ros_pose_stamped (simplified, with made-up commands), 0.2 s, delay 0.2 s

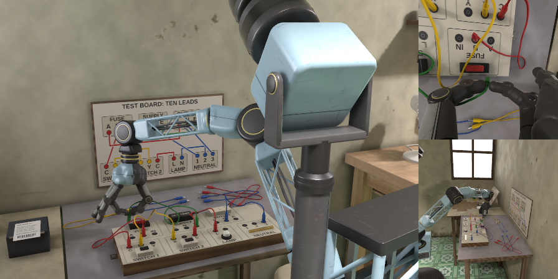R 751 206 898, -16 15 -98, 20 97 11, 4, tips 0 -16 159, 30 100 173, 0 11 160, -30 106 171. Camera -469 645 1519, 82 -51 -27, -53 -85 0
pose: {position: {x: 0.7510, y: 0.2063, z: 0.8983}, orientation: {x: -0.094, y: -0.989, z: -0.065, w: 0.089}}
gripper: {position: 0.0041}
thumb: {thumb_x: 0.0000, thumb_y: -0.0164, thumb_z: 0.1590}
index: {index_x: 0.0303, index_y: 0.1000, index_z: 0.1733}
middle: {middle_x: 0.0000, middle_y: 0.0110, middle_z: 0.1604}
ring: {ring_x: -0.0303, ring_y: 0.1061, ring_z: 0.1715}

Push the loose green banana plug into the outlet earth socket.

pose: {position: {x: 0.7535, y: 0.2035, z: 0.9459}, orientation: {x: -0.098, y: -0.989, z: -0.065, w: 0.089}}
gripper: {position: 0.0000}
thumb: {thumb_x: 0.0000, thumb_y: -0.0007, thumb_z: 0.1487}
index: {index_x: 0.0303, index_y: 0.0954, index_z: 0.1763}
middle: {middle_x: 0.0000, middle_y: -0.0130, middle_z: 0.1444}
ring: {ring_x: -0.0303, ring_y: 0.1081, ring_z: 0.1695}
